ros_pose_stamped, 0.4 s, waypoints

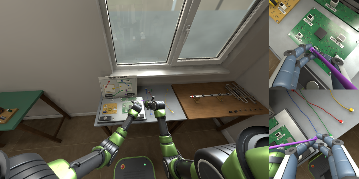R 550 -188 909, 33 -23 -92, -51 -86 3, 0, tips 0 -5 143, 12 13 148, -12 -2 142. L 592 -19 813, 30 38 -87, 61 -78 -14, 0, tips 0 2 140, 12 -14 148, -12 3 141. Base. Camera 112 -7 1668, 67 -5 -74, -7 -100 0
right_pose: {position: {x: 0.5503, y: -0.1879, z: 0.9091}, orientation: {x: 0.944, y: -0.258, z: 0.193, w: 0.068}}
right_gripper: {position: 0.0000}
right_thumb: {thumb_x: 0.0000, thumb_y: -0.0047, thumb_z: 0.1433}
right_index: {index_x: 0.0115, index_y: 0.0129, index_z: 0.1484}
right_middle: {middle_x: -0.0115, middle_y: -0.0023, middle_z: 0.1419}
left_pose: {position: {x: 0.5924, y: -0.0189, z: 0.8128}, orientation: {x: -0.921, y: -0.299, z: -0.207, w: 0.141}}
left_gripper: {position: 0.0000}
left_thumb: {thumb_x: 0.0000, thumb_y: 0.0019, thumb_z: 0.1403}
left_index: {index_x: 0.0115, index_y: -0.0136, index_z: 0.1481}
left_middle: {middle_x: -0.0115, middle_y: 0.0032, middle_z: 0.1412}
base: {forward: 0.0000, left: 0.0000, turn_left: 0.000}

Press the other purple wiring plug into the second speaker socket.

right_pose: {position: {x: 0.5506, y: -0.1880, z: 0.9089}, orientation: {x: 0.944, y: -0.258, z: 0.193, w: 0.068}}
right_thumb: {thumb_x: 0.0000, thumb_y: 0.0216, thumb_z: 0.1262}
right_index: {index_x: 0.0115, index_y: -0.0176, index_z: 0.1325}
right_middle: {middle_x: -0.0115, middle_y: -0.0139, middle_z: 0.1341}
left_pose: {position: {x: 0.5967, y: -0.0228, z: 0.8111}, orientation: {x: -0.921, y: -0.299, z: -0.207, w: 0.141}}
left_thumb: {thumb_x: 0.0000, thumb_y: -0.0179, thumb_z: 0.1282}
left_index: {index_x: 0.0115, index_y: 0.0148, index_z: 0.1335}
left_middle: {middle_x: -0.0115, middle_y: 0.0142, middle_z: 0.1343}
